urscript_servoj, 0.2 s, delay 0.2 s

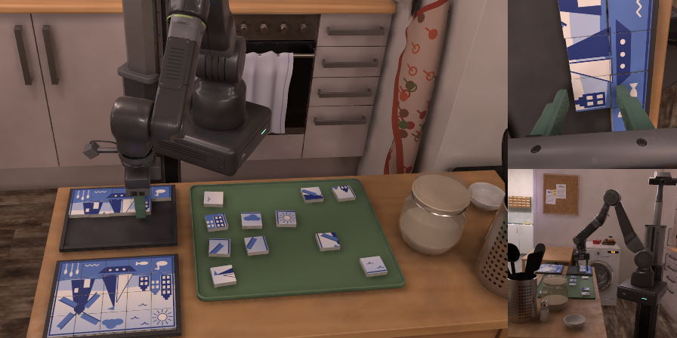R joints 75 39 96 -2 51 -106, 98 -435 27, -5 9 -99, -53 84 10, 54. Torso joints 490. Base. Camera 659 -1194 825, -30 74 -60, 91 41 6
servoj([1.3168, 0.6733, 1.6811, -0.0401, 0.8826, -1.8522])
rq_move(130)
set_torso([0.490])
set_base([0.000, 0.000, 0.0000])

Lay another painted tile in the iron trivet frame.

servoj([1.2697, 0.6288, 1.6756, -0.0307, 0.9255, -1.6403])
set_base([0.000, 0.000, 0.0001])
